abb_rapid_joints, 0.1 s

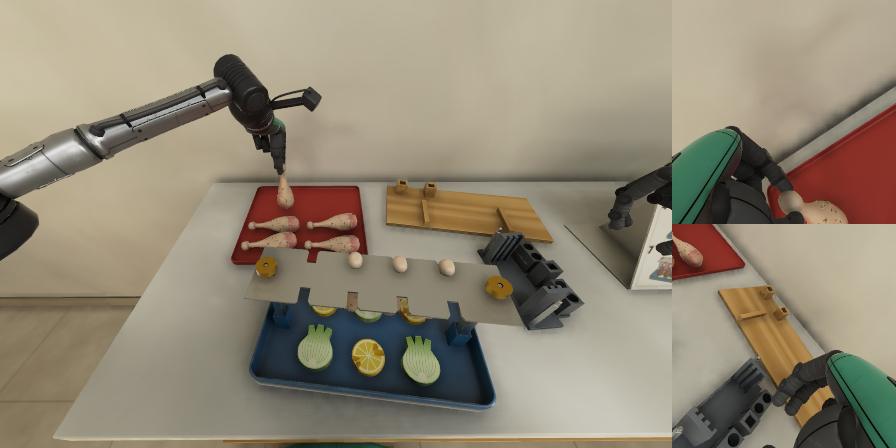R joints 88 113 -63 122 108 -65 -8, 386 -416 210, -1 0 -100, 94 33 -1, 35, tips 15 22 124, 23 72 125, 6 71 125, -10 40 66, -21 39 60. L joints 97 34 -80 82 58 -74 52, 664 130 149, 0 0 -100, -100 -5 0, 7, tips 14 -31 124, 16 -62 125, 7 -44 64, -10 -41 57, -22 -41 52. Torso joints 210. Base. Head 0 34. Camera 160 0 443, 72 0 -69, 0 -100 0
T_ROB_R: MoveAbsJ [88.3,112.5,-63.5,121.9,107.6,-65.0,-8.3], vmax, fine, tool0;
T_ROB_R: g_MoveTo 34.6;
T_ROB_R: Set_thumb [14.9,21.9,124.1];
T_ROB_R: Set_index [23.5,71.6,125.3];
T_ROB_R: Set_middle [6.1,71.4,125.2];
T_ROB_R: Set_ring [-9.8,40.3,66.1];
T_ROB_R: Set_little [-21.1,39.0,59.7];
T_ROB_L: MoveAbsJ [97.1,33.9,-80.3,81.7,57.9,-74.2,52.3], vmax, fine, tool0;
T_ROB_L: g_MoveTo 7.4;
T_ROB_L: Set_thumb [14.5,-30.6,123.8];
T_ROB_L: Set_index [15.8,-61.8,125.1];
T_ROB_L: Set_middle [6.9,-44.2,63.9];
T_ROB_L: Set_ring [-9.7,-41.0,57.2];
T_ROB_L: Set_little [-21.6,-41.0,51.6];
Set_torso [210.5];
Set_base [0.0,0.0,0.0];
Set_head [0.1,34.4];

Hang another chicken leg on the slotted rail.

T_ROB_R: MoveAbsJ [88.4,112.7,-63.4,122.1,107.7,-65.0,-8.3], vmax, fine, tool0;
T_ROB_R: g_MoveTo 34.7;
T_ROB_R: Set_thumb [14.9,21.1,124.2];
T_ROB_R: Set_middle [6.2,71.8,125.2];
T_ROB_R: Set_ring [-9.9,40.0,65.6];
T_ROB_R: Set_little [-20.9,38.9,59.7];
T_ROB_L: MoveAbsJ [100.0,36.0,-78.9,88.7,61.9,-76.8,50.0], vmax, fine, tool0;
T_ROB_L: g_MoveTo 0.0;
T_ROB_L: Set_thumb [16.6,-40.6,120.8];
T_ROB_L: Set_index [17.3,-51.3,121.9];
T_ROB_L: Set_middle [6.9,-44.9,63.1];
T_ROB_L: Set_ring [-10.6,-41.7,56.7];
T_ROB_L: Set_little [-21.3,-40.8,51.5];
Set_base [0.2,0.0,0.0];
Set_head [0.0,34.4];
